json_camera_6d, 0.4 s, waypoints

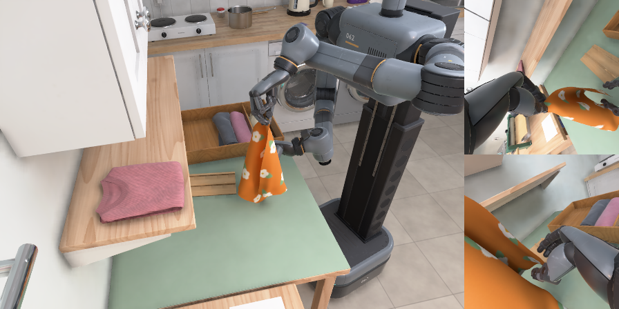R 86 33 1103, -67 72 -17, -65 -47 60, 35, tips 17 21 124, 26 73 125, 6 73 125, -13 40 67. L 94 -97 902, 12 95 28, 98 -16 11, 0, tips 16 -42 124, 24 -54 126, 6 -49 124, -14 -43 56. Base. Camera 1699, -5 -77 -64
{"right": {"position": [0.086, 0.033, 1.103], "rotation": [-0.352, -0.516, -0.781, -0.649, -0.467, 0.601], "gripper": 0.035, "thumb": [0.017, 0.021, 0.124], "index": [0.026, 0.073, 0.125], "middle": [0.006, 0.073, 0.125], "ring": [-0.013, 0.040, 0.067]}, "left": {"position": [0.094, -0.097, 0.902], "rotation": [-0.149, -0.262, 0.954, 0.982, -0.155, 0.111], "gripper": 0.000, "thumb": [0.016, -0.042, 0.124], "index": [0.024, -0.054, 0.126], "middle": [0.006, -0.049, 0.124], "ring": [-0.014, -0.043, 0.056]}, "base": [0.000, 0.000, 0.000]}

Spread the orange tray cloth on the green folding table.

{"right": {"position": [0.076, 0.039, 1.102], "rotation": [-0.352, -0.516, -0.781, -0.650, -0.466, 0.601], "gripper": 0.036, "thumb": [0.017, 0.020, 0.124], "index": [0.026, 0.073, 0.125], "middle": [0.006, 0.073, 0.125], "ring": [-0.013, 0.040, 0.066]}, "left": {"position": [0.094, -0.098, 0.902], "rotation": [-0.149, -0.261, 0.954, 0.982, -0.156, 0.111], "gripper": 0.000, "thumb": [0.019, -0.059, 0.119], "index": [0.023, -0.044, 0.123], "middle": [0.006, -0.044, 0.121], "ring": [-0.013, -0.042, 0.057]}, "base": [0.000, 0.000, 0.000]}
